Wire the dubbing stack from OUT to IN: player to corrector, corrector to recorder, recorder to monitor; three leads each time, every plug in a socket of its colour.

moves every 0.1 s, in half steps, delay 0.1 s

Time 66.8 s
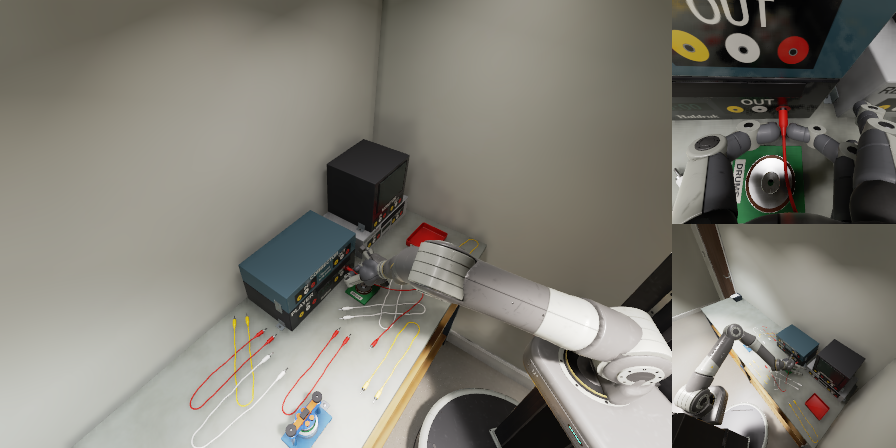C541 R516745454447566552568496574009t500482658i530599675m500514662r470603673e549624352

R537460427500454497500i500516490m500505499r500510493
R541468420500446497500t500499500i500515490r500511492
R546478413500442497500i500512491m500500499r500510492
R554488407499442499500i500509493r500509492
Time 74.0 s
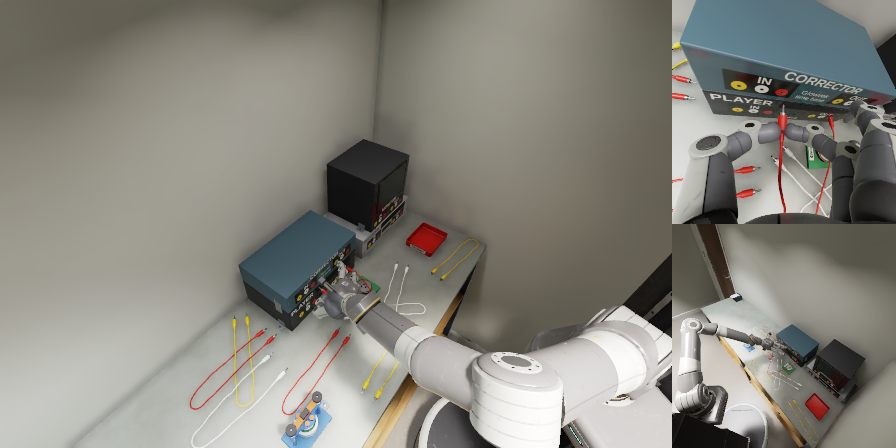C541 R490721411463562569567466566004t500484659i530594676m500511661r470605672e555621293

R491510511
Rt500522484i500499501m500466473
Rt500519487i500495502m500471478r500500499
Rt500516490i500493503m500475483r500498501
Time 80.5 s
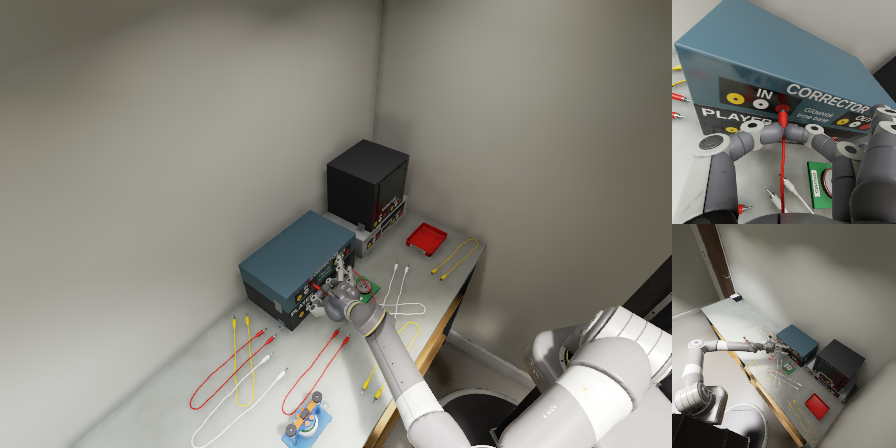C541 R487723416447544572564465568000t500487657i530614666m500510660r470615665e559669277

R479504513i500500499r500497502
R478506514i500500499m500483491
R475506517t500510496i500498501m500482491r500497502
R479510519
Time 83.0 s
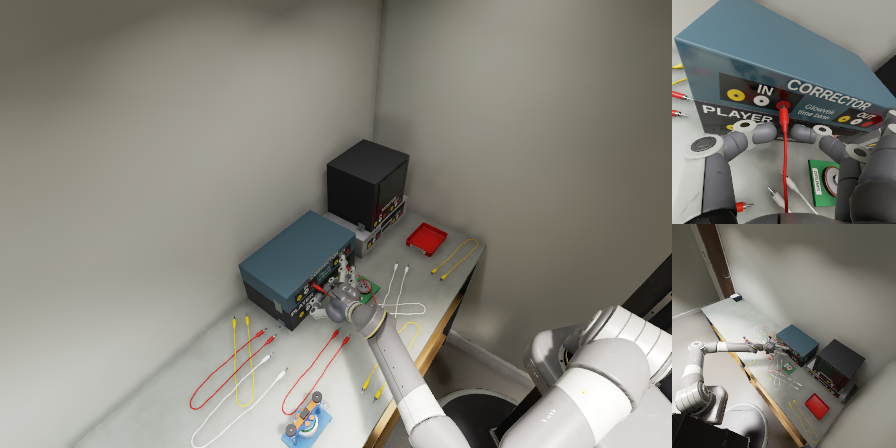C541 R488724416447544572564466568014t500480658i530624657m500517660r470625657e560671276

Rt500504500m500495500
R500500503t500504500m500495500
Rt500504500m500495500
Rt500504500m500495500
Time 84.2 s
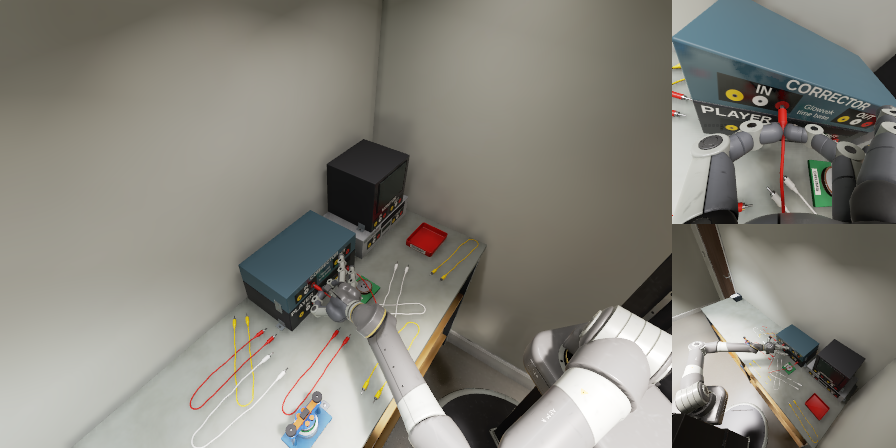C541 R488723416447544572564466568000t500486658i530618662m500509660r470618662e560671276

hold
Rt500506496i500497502m500489494r500498502
hold
R500498500t500507496i500498502m500488493r500497502
R497498500
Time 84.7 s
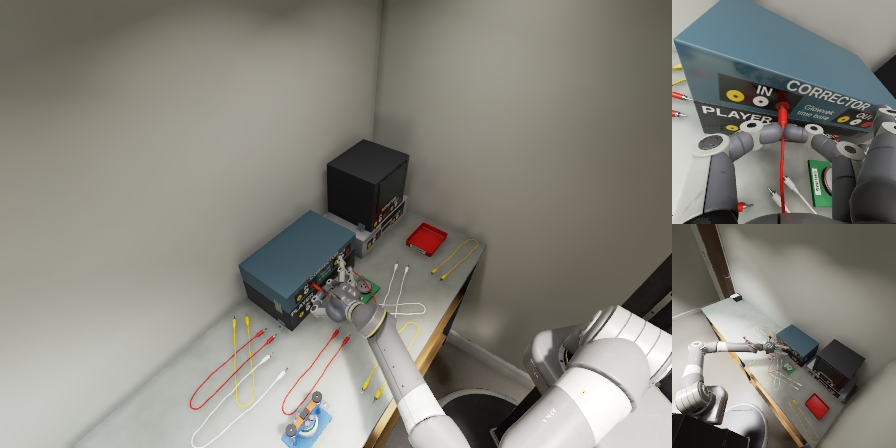C541 R488723416447544572564466568000t500486658i530615665m500509660r470615665e560671276

R494498502t500508495i500498502m500487492
R490498504m500486492r500499501
R487500506t500509495i500498501m500485491r500498501
R487502509
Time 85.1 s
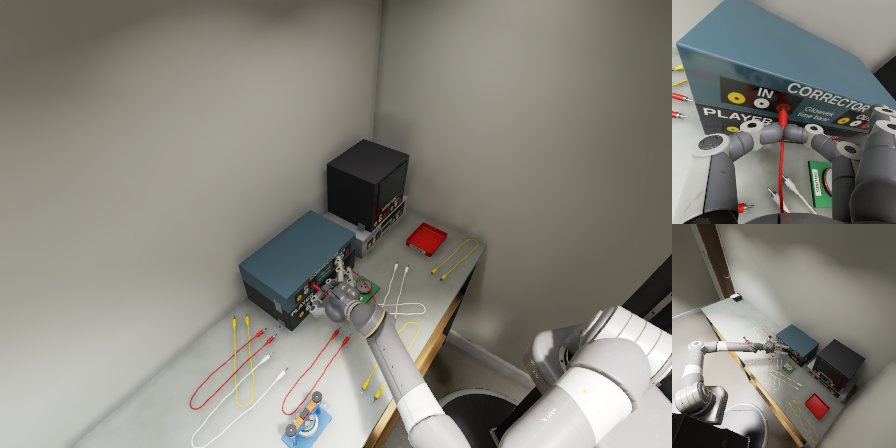C541 R487723416447544572565466568000t500486658i530612667m500509660r470612667e559670276

R485504510i500498501m500484490r500498501
R484504512t500510495m500483490r500499501
R481504514
R478504517t500510494i500498501m500481489r500498501
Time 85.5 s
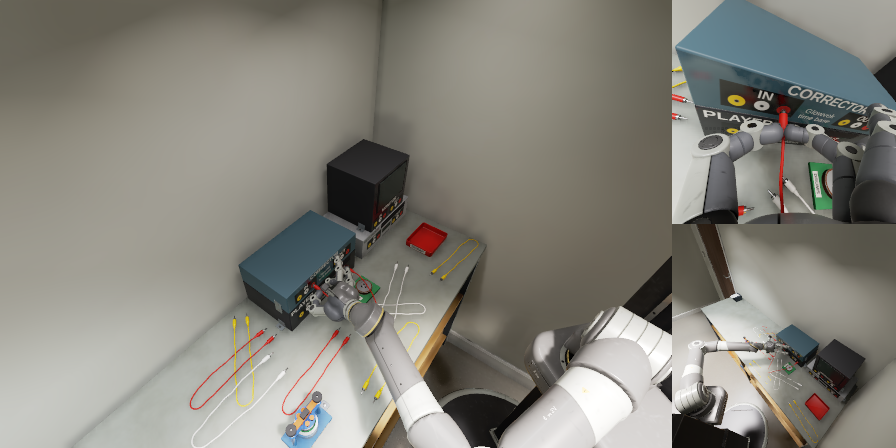C541 R486723416447544572564466568000t500487657i530611668m500511659r470611668e559670277

R476504518
R478508520t500510495i500498502r500498501
Rm500485494
Ri500498501m500484494r500499501
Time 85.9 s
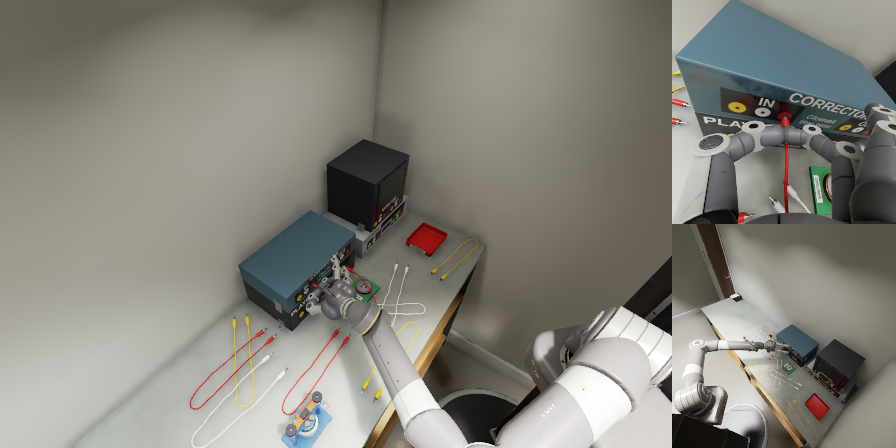C541 R483722417447544572564466568000t500489655i530609669m500506656r470608669e558669278

Rt500497503i500515488m500503504r500516488
Rt500505498i500512491m500490496r500512491
R501512507t500507497i500509494m500489494r500508494
R502512509t500502498i500503498m500497498r500503498
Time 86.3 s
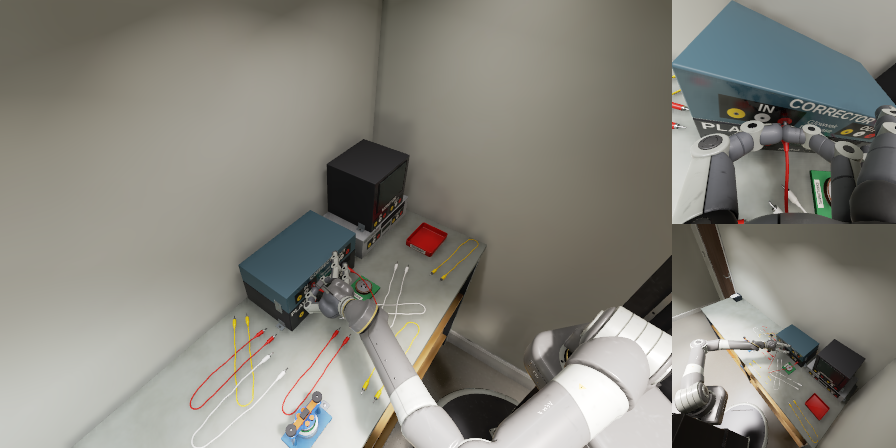C541 R483722418447544572565466568000t500487656i530620661m500505657r470619661e557668280

R502512509t500495501i500503497m500508502r500504497
Rt500491502i500504497m500514504r500504496
R510510505i500504497m500515505
R520510498m500516507
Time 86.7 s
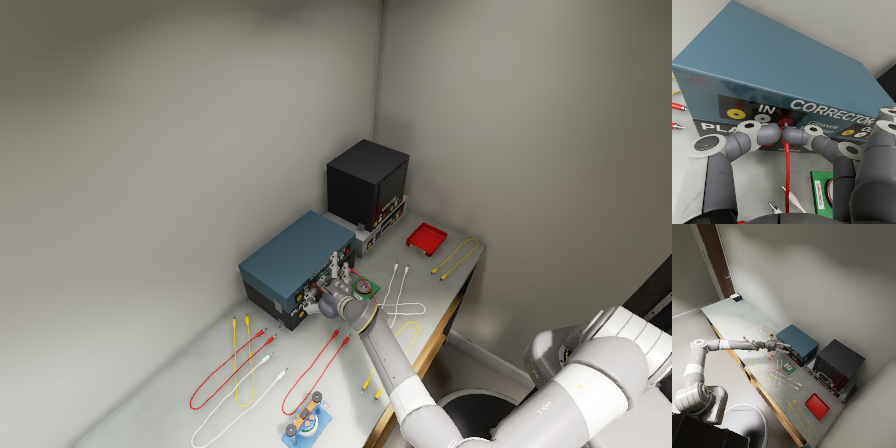C541 R483722418447544572564466568007t500481657i530623658m500511655r470623658e557669279

R525512492m500515507
R521508487m500506503r500501500
R516502488m500498499r500500501
Rr500500501
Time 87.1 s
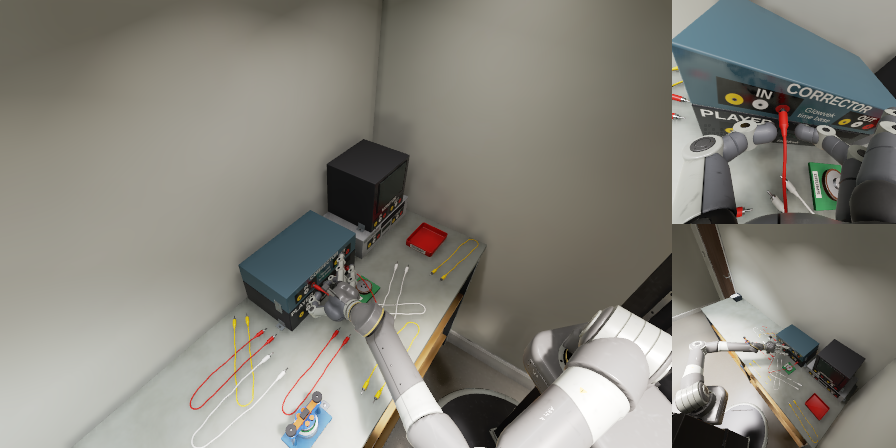C541 R487723416447544572564466568021t500479657i530624657m500523662r470626656e560672276

Rm500496499
hold
Rr500501499
Rt500504500m500495499
R500498500m500495499
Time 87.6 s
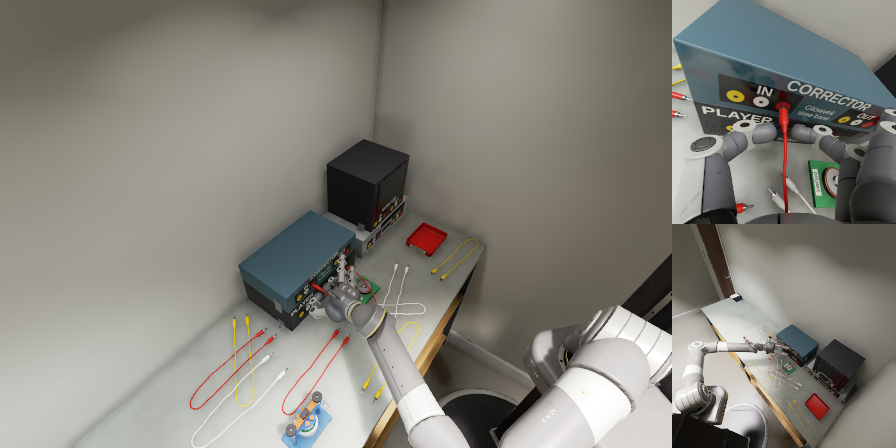C541 R487724416447544572564466568017t500478658i530624657m500519660r470623658e560672276

Rt500504500m500495500
R501498501t500504500m500495500
Rm500495500
Rt500504500m500495500
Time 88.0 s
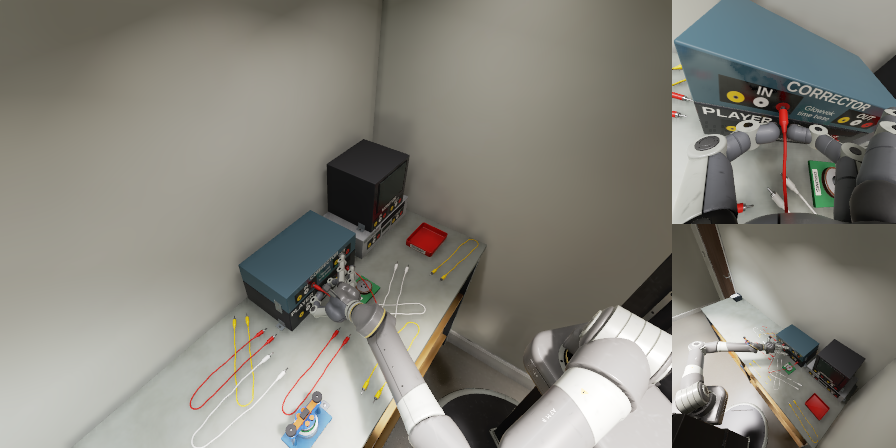C541 R487723416447544572564466568006t500483658i530624657m500513660r470623658e560671276

Rt500504500m500495500
Rt500504500m500499500
Rt500502499m500496498
R500500500t500510493i500498502m500482489r500499501
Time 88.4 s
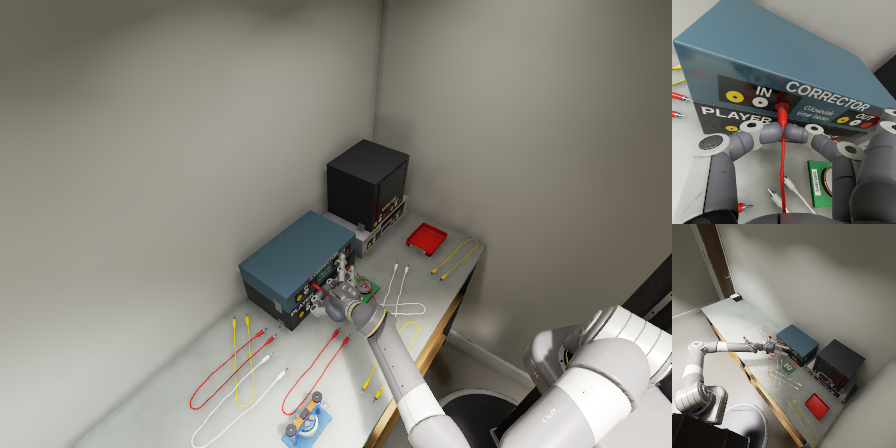C541 R487723416447544572564466568000t500486658i530624658m500510660r470623658e560671276

Rt500518487i500494505m500471478r500495504
Rt500522484i500490508m500466472r500491507
Rr500492507
R499500501i500492506m500465472r500492506
R493500501t500521485i500492505m500468474r500492505
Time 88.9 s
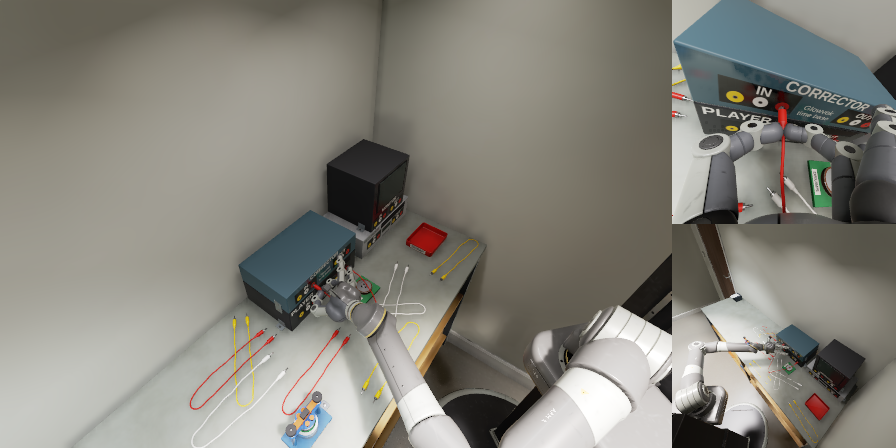C541 R488723416447544572564466568000t500486659i530614666m500509661r470613666e560671276

R489500502t500519487i500492505m500470478r500492505
R485500508t500521485i500492505m500467474r500492505
R482500510t500523483i500492505m500465471r500492505
R481500512i500492504r500493504
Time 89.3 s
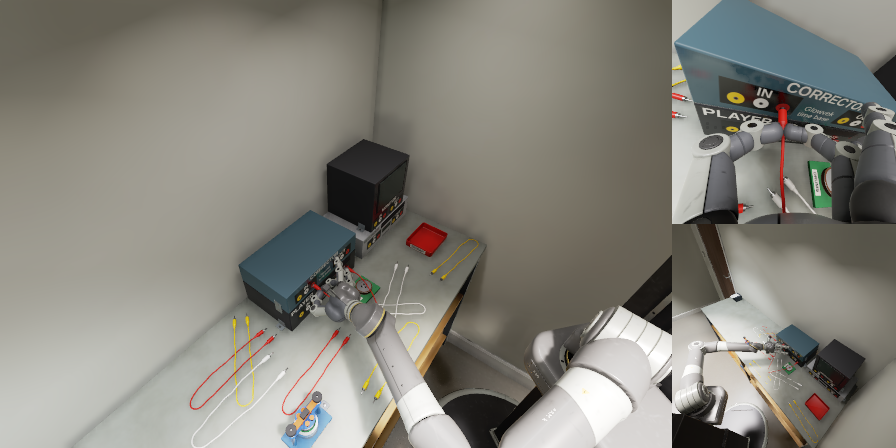C541 R487723416447544572564466568000t500487658i530604672m500509661r470603673e559670277

R481502512r500496502
R478502511i500497502
R475502514i500496502r500498501
R472502517
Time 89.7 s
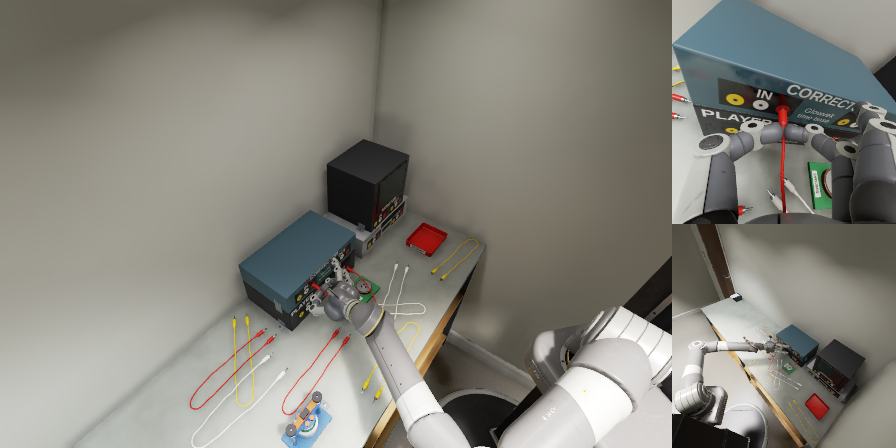C541 R487723416447544572564465568000t500487658i530598675m500510660r470599675e559670277

R471502518i500499500
R475506517t500522485i500499500r500499500
Rt500519487i500499500m500468475
Rt500518490m500469478r500499500
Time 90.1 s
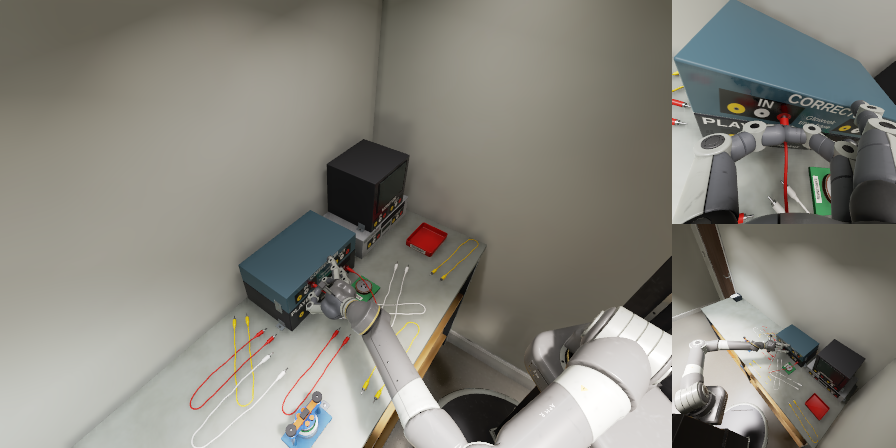C541 R484722417447544572564466568000t500490654i530595676m500506657r470597675e557669278

Rr500497501
R491512514t500516491i500502499m500471480r500499500
R498512510t500507496i500512494m500484490r500510495
R502512509t500494502i500523486m500504500r500520488
R502510509t500487504i500522486m500515503r500525484
